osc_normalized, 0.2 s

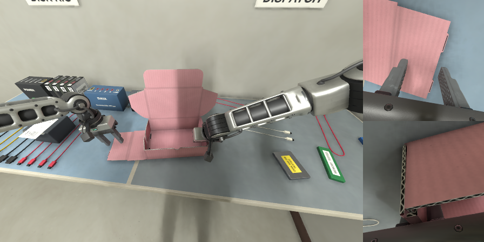R 468 -94 23, 45 6 -89, -8 100 3, 9. L 448 284 37, 2 -21 -98, -8 98 -21, 50. Base. Head 0 45. Camera 121 0 483, 71 0 -70, 0 -100 0

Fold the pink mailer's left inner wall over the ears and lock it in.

[0.000, -0.002, 0.000, 0.043, -0.009, -0.010, 1.00, 0.002, -0.003, -0.052, -0.135, -0.026, 0.008, 0.10, 0.000, 0.000, 0.000, 0.000, 0.000]
